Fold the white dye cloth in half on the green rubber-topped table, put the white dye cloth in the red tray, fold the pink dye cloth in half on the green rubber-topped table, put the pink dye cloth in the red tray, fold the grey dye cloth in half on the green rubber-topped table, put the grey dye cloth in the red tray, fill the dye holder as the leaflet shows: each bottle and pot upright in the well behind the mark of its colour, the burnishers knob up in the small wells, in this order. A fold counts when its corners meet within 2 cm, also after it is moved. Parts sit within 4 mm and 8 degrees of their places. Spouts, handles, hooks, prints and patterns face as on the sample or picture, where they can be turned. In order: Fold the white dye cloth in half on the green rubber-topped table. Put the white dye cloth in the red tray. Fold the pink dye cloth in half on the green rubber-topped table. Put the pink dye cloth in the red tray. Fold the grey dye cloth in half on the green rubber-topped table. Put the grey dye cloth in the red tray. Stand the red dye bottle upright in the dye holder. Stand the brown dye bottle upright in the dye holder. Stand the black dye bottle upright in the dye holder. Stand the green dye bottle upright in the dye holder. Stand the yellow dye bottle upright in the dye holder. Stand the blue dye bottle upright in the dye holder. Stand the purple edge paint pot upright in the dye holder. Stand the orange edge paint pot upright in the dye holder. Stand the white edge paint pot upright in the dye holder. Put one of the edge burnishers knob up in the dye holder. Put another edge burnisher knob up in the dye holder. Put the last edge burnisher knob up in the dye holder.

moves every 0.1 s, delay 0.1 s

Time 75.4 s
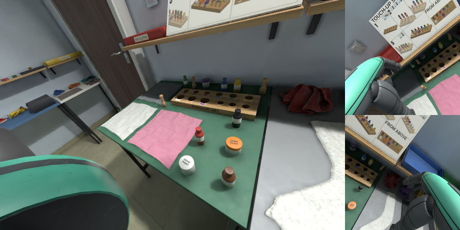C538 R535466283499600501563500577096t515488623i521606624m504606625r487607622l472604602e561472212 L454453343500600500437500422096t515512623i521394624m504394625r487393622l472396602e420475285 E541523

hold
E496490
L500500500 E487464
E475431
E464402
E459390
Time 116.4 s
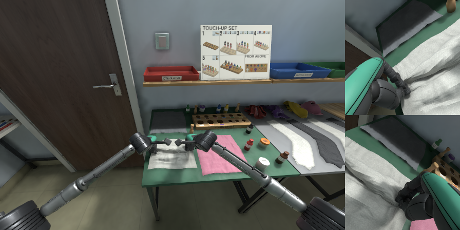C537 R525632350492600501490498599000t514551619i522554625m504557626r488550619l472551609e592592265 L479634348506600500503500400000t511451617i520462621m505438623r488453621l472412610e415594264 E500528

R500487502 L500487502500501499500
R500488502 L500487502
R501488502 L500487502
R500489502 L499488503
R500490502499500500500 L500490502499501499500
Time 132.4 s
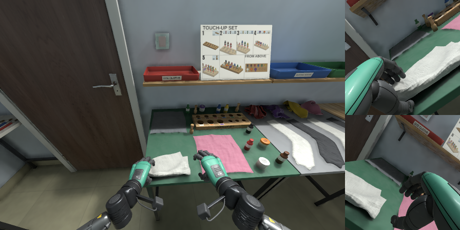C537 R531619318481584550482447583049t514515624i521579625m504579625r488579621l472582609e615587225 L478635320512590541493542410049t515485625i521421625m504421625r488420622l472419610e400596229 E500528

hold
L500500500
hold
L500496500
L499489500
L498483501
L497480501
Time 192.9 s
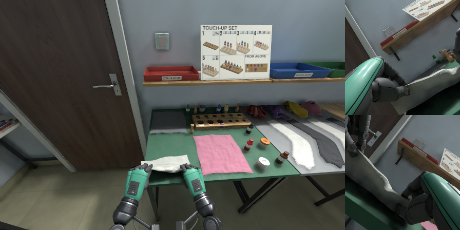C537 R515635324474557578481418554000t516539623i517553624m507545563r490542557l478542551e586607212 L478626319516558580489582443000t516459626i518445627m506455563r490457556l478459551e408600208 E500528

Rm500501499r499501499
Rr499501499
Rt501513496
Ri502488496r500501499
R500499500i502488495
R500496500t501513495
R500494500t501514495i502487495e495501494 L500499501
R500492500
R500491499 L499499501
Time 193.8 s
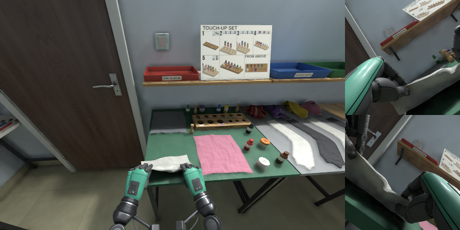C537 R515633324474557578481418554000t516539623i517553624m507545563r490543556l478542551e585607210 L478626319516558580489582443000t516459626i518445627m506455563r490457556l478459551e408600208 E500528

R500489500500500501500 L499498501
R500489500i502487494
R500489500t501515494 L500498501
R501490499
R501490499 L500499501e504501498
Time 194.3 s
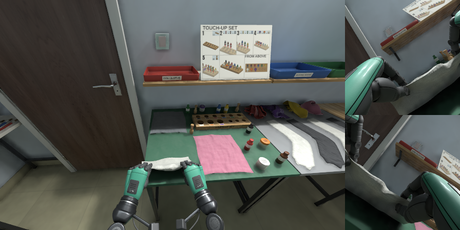C537 R515628324473557578482418554000t515539623i516554624m507545563r490543556l478542551e583607207 L478625320516558580489582443000t516459626i518445627m506455563r490457556l478459551e408600209 E500528

R500492500 L500499501
R500493500 L500499500501500500500
R500495500
hold
hold
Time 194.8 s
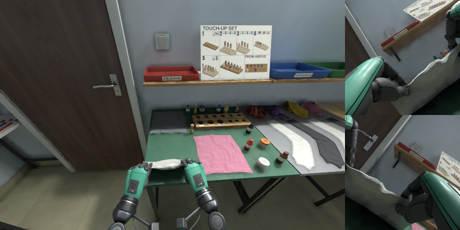C537 R515625324473557578482418554000t515539623i516554624m507545563r490543556l478542551e581607205 L478625320516557581489582444000t516459626i518445627m506455563r490457556l478459551e409600208 E500528

hold
R501493504 L501493504
R502486508 L501485508
R503482509e478504493 L500481511
R503482509e493503502 L500482511
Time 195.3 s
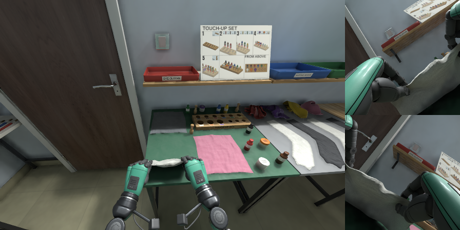C537 R515620327473557577482418554000t515539623i516554624m507545563r490543556l478542551e575608203 L478620323516557581489582444000t516459626i518445627m506455563r490457556l478459551e410601209 E500528

R503480510e515501517 L501481511
R502480511 L502479511
R503479512 L502477512
R502477512499500500500 L501476512
R502474512 L501474513499500501500
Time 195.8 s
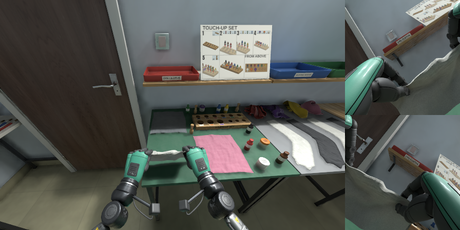C537 R517610332473557578482418554000t515539623i516554624m507545563r490543556l478542551e584608212 L479610328516557581489582444000t516459626i518445627m506455563r490457556l478459551e410602212 E500528

R502473512498500499500 L501472513498500501500
R503471513 L502471514
R503469514498500499500 L503469515498500500500
R503467515498500499500 L503467515498500501500
R503465515498500499500e516484536 L503465515498500501500
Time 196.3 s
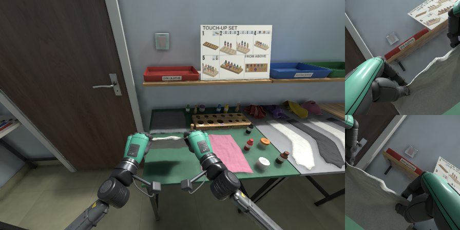C537 R518595339474560576481420557000t515539623i516554624m507545563r490543556l478542551e596604229 L480595336515560579488580442000t516459626i518445627m506455563r490457556l478459551e408602225 E500528

R503464515498500499500e514483536 L503464516498500500500
R503462516498499499500 L503462517497500500500
R503462517498499499500 L503462517
R502461517498500500500 L503461517498500501500e502488540
R502461517498500500500 L502461518498500501500
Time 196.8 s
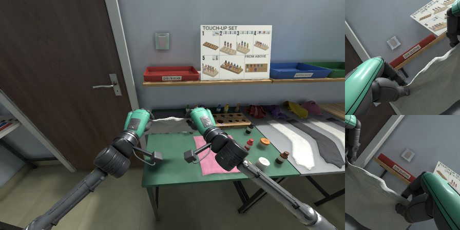C537 R520574348475564573479423560000t515539623i516554624m507545563r490543556l478542551e602593252 L481574346514563576488577438000t516459626i518445627m506455563r490457556l478459551e408598248 E500528

R501461518 L501461518
R501463518 L501462518
R501463518500500500500 L501462518
R501464518 L501464518
R501465517 L501465517
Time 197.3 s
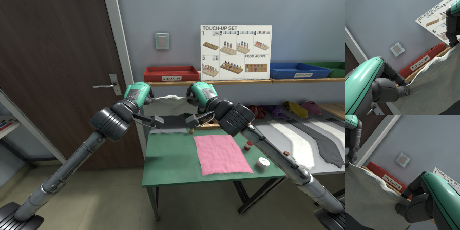C537 R520554358475565572479424561000t515539623i516554624m507545563r490543556l478542551e600585267 L482554356514564575487577437000t516459626i518445627m506455563r490457556l478459551e412591266 E500528

R501467516e495481523 L500467517
R501468516 L500468516e507481525
R500470515 L500470515e507481522
R500472514 L500471514e508482519
R500473513 L500473513e508483517
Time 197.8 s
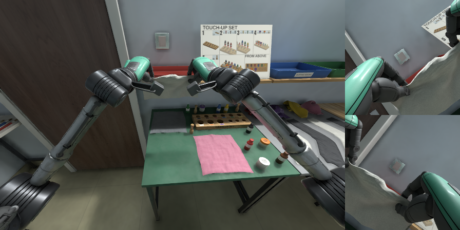C537 R521538366475565572479424561000t515539623i516554624m507545563r490543556l478542551e596575278 L482538364514564575487576437000t516459626i518445627m506455563r490457556l478459551e417581278 E500528

R501475513 L500475512
R500477512 L500477512
R500479511 L500479511
R500480510 L500480510
R500481510 L500481510
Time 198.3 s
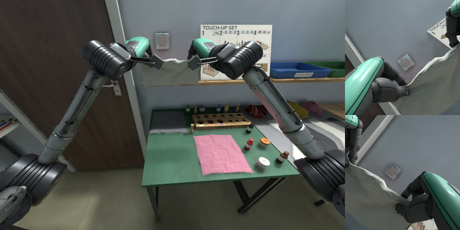C537 R521526373475565572479424561000t515539623i516554624m507545563r490543556l478542551e592568285 L483526370514564575487576437000t516459626i518445627m506455563r490457556l478459551e421573286 E500528

R500481509 L500481509
R500483508 L500483508
R500489505 L500490505
R500496502 L500496502
hold
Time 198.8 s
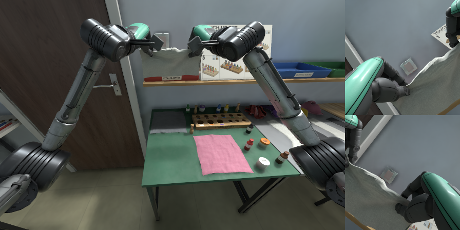C537 R521520376475565572479424561000t515539623i516554624m507545563r490543556l478542551e590563288 L483520374514564575487576437000t516459626i518445627m506455563r490457556l478459551e423568289 E500528

hold
hold
hold
hold
hold
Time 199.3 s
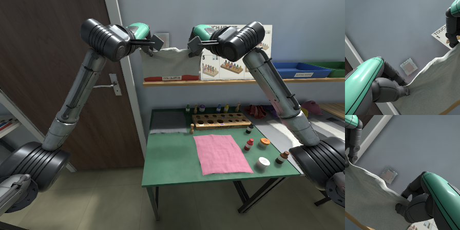C537 R521520376475564572479423561000t515539623i516554624m507545563r490543556l478542551e590563288 L483520374514564575487577437000t516459626i518445627m506455563r490457556l478459551e423568289 E500528

hold
hold
hold
B502500500
B508500500
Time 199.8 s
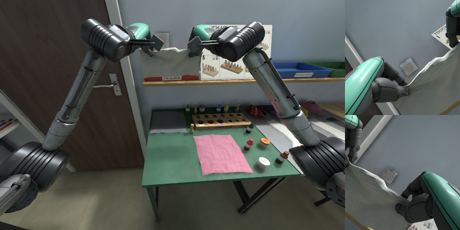C537 R521520376475564572479423561000t515539623i516554624m507545563r490543556l478542551e590563288 L483519374514564575487577437000t516459626i518445627m506455563r490457556l478459551e423568289 E500528

B516500500
L500502503499500500500 B523500500
B529500500
B533500500
B534500500
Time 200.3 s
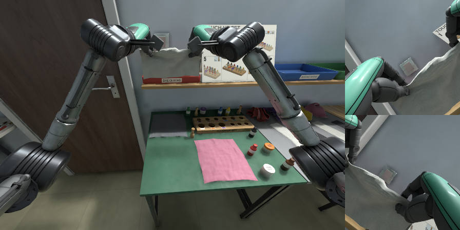C536 R519517378475564572479423561000t515539623i516554624m507545563r490543556l478542551e588560287 L481517375514565575487576437000t516459626i518445627m506455563r490457556l478459551e421566289 E500528

B534500500
B533500500
B530500500
B525500500
B519500500
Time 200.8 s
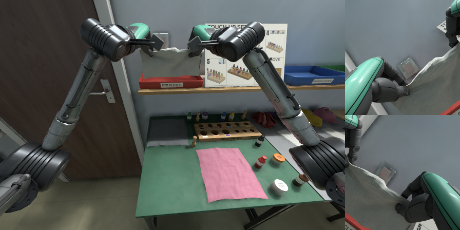C536 R522518377476564572480424561000t515539623i516554624m507545563r490543556l478542551e590561286 L484518375515565575487576437000t516459626i518445627m506455563r490457556l478459551e424566289 E500528

B512500500
B505500500
hold
hold
hold
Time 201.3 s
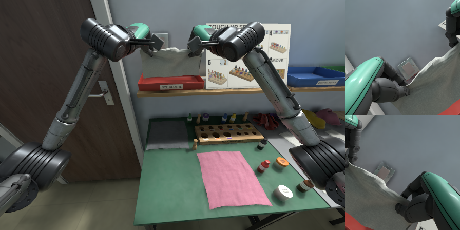C536 R518516374475564572479423561000t515539623i516554624m507545563r490543556l478542551e588560286 L480516371514565575488576437000t516459626i518445627m506455563r490457556l478459551e421565286 E500528

hold
hold
hold
hold
hold
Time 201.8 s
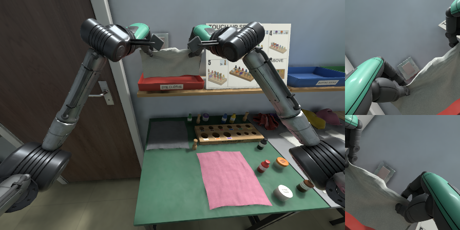C536 R518516374475564572479423561000t515539623i516554624m507545563r490543556l478542551e588560286 L480516371514565575488576436000t516459626i518445627m506455563r490457556l478459551e421565286 E500528

hold
hold
hold
hold
hold
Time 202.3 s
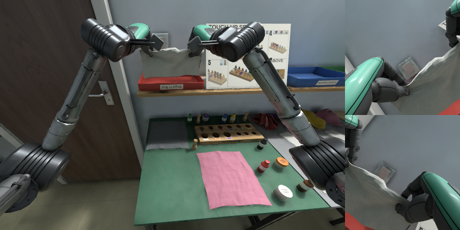C536 R518516374475564572479423561000t515539623i516554624m507545563r490543556l478542551e588560286 L480516371514565575488576436000t516459626i518445627m506455563r490457556l478459551e421565286 E500528

R500499503 L500499503
R500499508 L500499508
R500500510 L500500510
R500500510499500500500 L500500510499500500500
R500500510 L500499510
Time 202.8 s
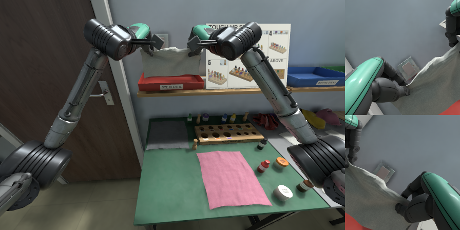C536 R518516377475565572479424561000t515539623i516554624m507545563r490543556l478542551e587559287 L480516374513565575487576436000t516459626i518445627m506455563r490457556l478459551e422564286 E500528

R500499510 L500499510
R500500511 L499500511
R499500512 L499500511
R499500512499500499500 L499500512
R500500512 L499500513499500500500
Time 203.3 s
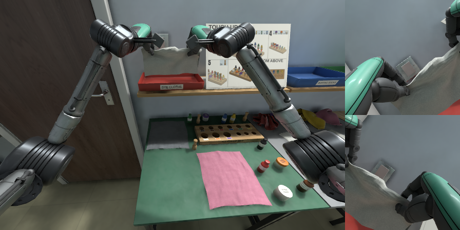C536 R518517384475566571478425562000t515539623i516554624m507545563r490543556l478542551e583557289 L480517381513566574487575436000t516459626i518445627m506455563r490457556l478459551e424562288 E500528

R500500513 L500499513
R500500514 L500500513
R500500515 L500500514
R500501515499501500500 L499500515499500499500
R499501516 L499501516
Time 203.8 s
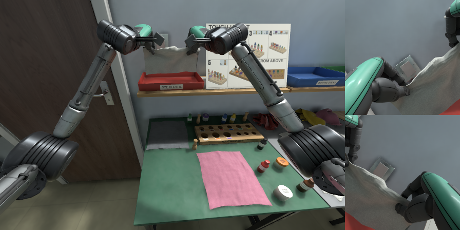C536 R518517391475567570478425563000t515539623i516554624m507545563r490543556l478542551e580554291 L479517389514567573487574434000t516459626i518445627m506455563r490457556l478459551e427559290 E500528

R499501517499500499500 L499501517499500500500
R499502518 L499501519
R500501520499500500500 L499502520499500500500
R499503521 L499504521499500500500
R499504521499500500500 L498505521499500501500
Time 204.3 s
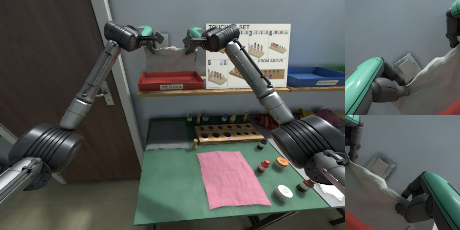C536 R517518402476568569478427565000t515539623i516554624m507545563r490543556l478542551e574549294 L479518399514569571487573433000t516459626i518445627m506455563r490457556l478459551e431555292 E500528

R498506520499500499500 L498505520499500500500
R498506519499500499500 L499506519499500500500
R498507517498500499500 L499507517499500500500
R499508514 L499508514498500501500
R500512511498501500500 L499511511498500500500
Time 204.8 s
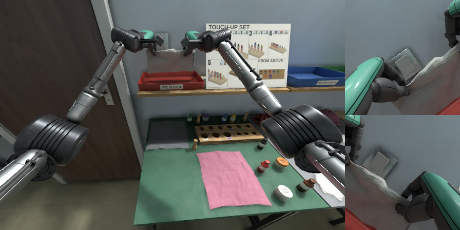C536 R516522411477571567476429567000t515539623i516554624m507545563r490543556l478542551e567544296 L478522409514571569486571430000t516459626i518445627m506455563r490457556l478459551e435550294 E500528

R500515509498501499500 L499515509498500500500
R500518507497500499500 L499519507497500501500
R499520505497500499500 L500520505496500501500
R499519501495500498500 L500519501495500501500
R500516497494500498500 L501516497494500501500
